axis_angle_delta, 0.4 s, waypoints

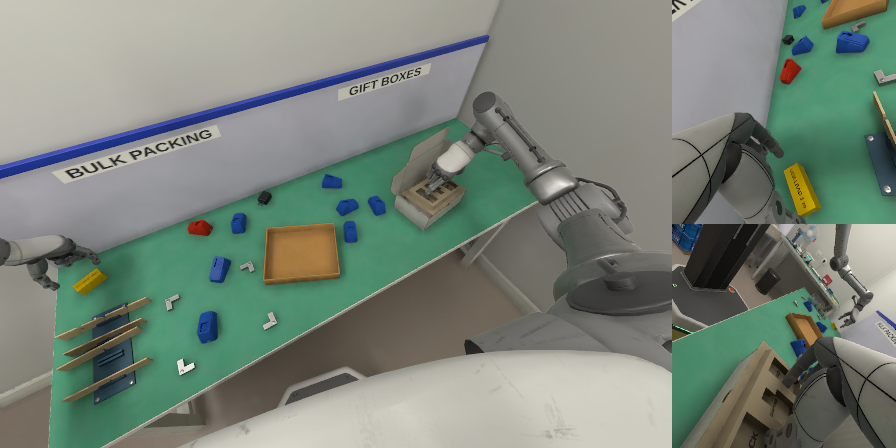R 583 -490 97, 17 12 -98, -32 95 6, 35, tips 13 14 134, 17 83 135, 7 49 68, -11 47 60. L 615 521 71, -9 11 -99, -65 75 14, 51, tips 11 -5 134, 16 -97 136, 6 -47 81, -11 -43 71. Base. Head -18 54. Camera 125 -22 700, 56 -18 -81, -30 -95 0

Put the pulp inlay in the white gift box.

right position: 0.8 -0.2 -1.0; rotation: -0.36 0.03 -0.93 0.6; gripper: 2.1; thumb: 0.1 1.3 -0.1; index: 0.1 -1.4 -0.2; middle: 0.0 0.0 0.0; ring: 0.0 0.0 0.0
left position: 0.0 0.0 -0.1; gripper: 5.1; thumb: 0.0 0.0 -0.1; index: 0.0 0.1 0.0; middle: 0.1 0.0 0.0; ring: 0.1 0.0 0.1
base: 0.0 0.0 0.0
